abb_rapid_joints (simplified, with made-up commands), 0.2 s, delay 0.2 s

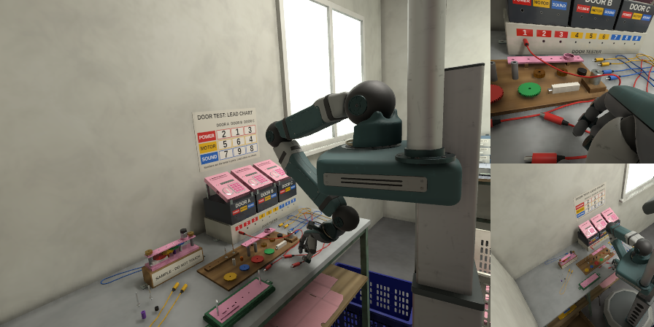R joints 18 96 135 -97 45, 294 -41 26, 39 32 -87, 61 -79 -2, 20, tips 17 21 107, 17 70 108, 6 44 74. Torso joints 824. Camera -76 733 527, 58 -79 -18, -81 -57 -10
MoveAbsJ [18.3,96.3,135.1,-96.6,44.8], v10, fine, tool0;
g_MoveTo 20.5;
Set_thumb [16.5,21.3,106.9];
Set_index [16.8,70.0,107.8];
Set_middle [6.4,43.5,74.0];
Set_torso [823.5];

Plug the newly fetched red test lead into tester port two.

MoveAbsJ [19.3,99.6,133.6,-101.1,45.0], v100, fine, tool0;
g_MoveTo 10.3;
Set_thumb [16.8,26.4,105.6];
Set_index [17.5,63.4,105.4];
Set_middle [6.4,43.5,73.0];
